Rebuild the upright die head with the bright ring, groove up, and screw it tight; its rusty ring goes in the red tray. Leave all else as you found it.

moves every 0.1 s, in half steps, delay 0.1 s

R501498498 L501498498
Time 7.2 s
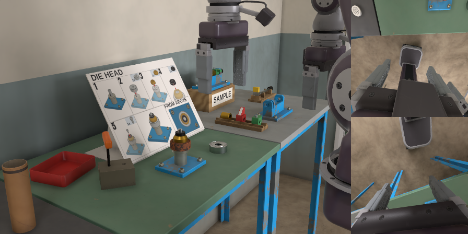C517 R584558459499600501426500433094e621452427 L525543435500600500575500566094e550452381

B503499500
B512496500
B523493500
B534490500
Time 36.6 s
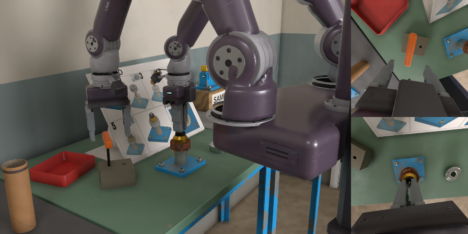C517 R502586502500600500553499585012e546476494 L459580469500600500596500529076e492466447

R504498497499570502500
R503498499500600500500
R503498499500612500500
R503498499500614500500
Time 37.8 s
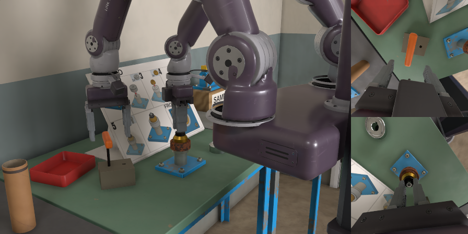C517 R501586502500600500524500403021e546476494 L459580469500600500596500529076e492466447

R503500499500614500500
R502498501500614500500
R502498501500614500500
R503498499500614500500
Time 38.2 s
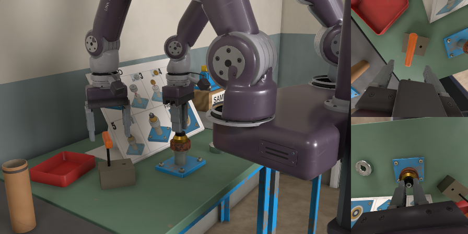C517 R501586502500600500441500419021e546476494 L459580469500600500596500529076e492466447

R504498500500612500500
R504498500501612498500
R503498499501614498500
R503498499502614501500
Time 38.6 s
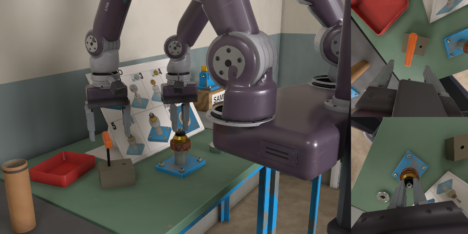C517 R502586502500600500400500492021e546476494 L459580469500600500596500529076e492466447

R503498499502614501500
R503498499500612500500
R502498501500606500500
R502500501502594501500
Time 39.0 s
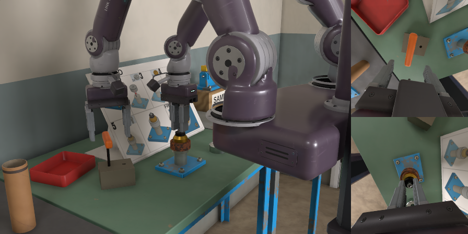C517 R501586502500600499429500570021e546476494 L459580469500600500596500529076e492466447

R503500499502556501500
R503498499500518500500
hold
R504498500500500500500
